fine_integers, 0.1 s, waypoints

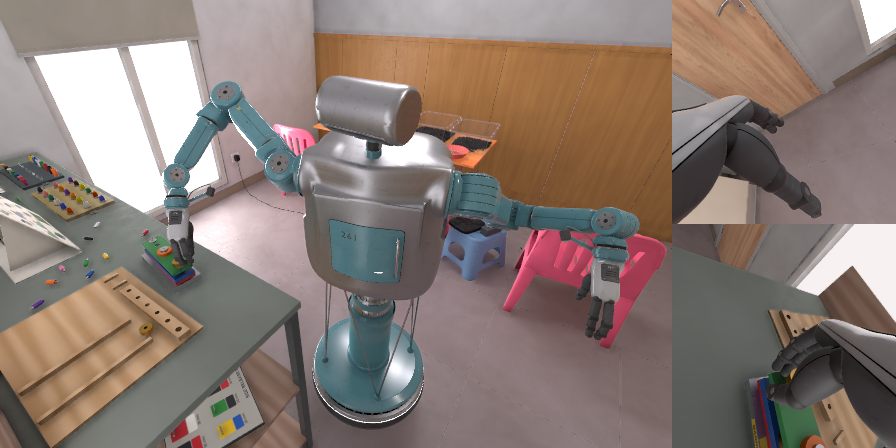R 272 -480 82, -1 2 -100, 93 37 0, 19, tips 15 30 124, 24 63 125, 7 66 126. L 145 541 49, 0 0 -100, -100 0 0, 96, tips 15 12 123, 21 -106 124, 4 -106 125. Base. Camera 837 151 676, -79 -27 -56, -31 95 -1
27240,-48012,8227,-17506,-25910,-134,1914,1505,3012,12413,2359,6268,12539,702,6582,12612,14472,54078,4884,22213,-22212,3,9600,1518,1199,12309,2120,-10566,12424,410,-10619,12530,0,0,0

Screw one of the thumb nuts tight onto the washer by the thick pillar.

27174,-48455,8227,-20727,-23510,-11,1444,1517,3031,12364,2359,6289,12545,544,5687,12340,14458,54054,5019,22212,-22215,1,9600,1518,1199,12309,2120,-10566,12424,410,-10619,12530,-28,-57,-1
